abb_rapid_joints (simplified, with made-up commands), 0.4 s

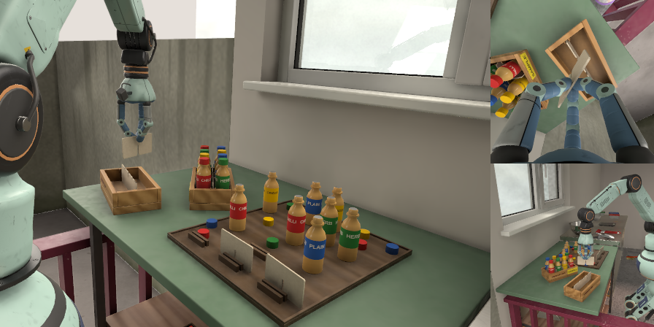R joints -43 31 86 -6 58 -52, 398 370 187, 0 0 -100, -14 99 0, 0, tips 0 -9 146, 5 4 145, -6 5 145. Torso joints 272. Base. Camera -105 -475 382, 71 65 -26, 68 -73 6
MoveAbsJ [-42.5,30.6,86.2,-6.4,57.7,-52.3], v10, fine, tool0;
g_MoveTo 0.0;
Set_thumb [0.0,-8.6,145.9];
Set_index [5.3,4.1,145.2];
Set_middle [-5.9,4.7,144.7];
Set_torso [271.8];
Set_base [0.0,0.0,0.0];

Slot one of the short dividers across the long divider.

MoveAbsJ [-46.5,40.0,69.8,-6.4,65.0,-31.9], v200, fine, tool0;
g_MoveTo 15.9;
Set_thumb [0.0,11.9,133.2];
Set_index [-15.3,-12.2,127.3];
Set_middle [11.1,-11.3,129.7];
Set_base [-0.2,0.0,0.0];
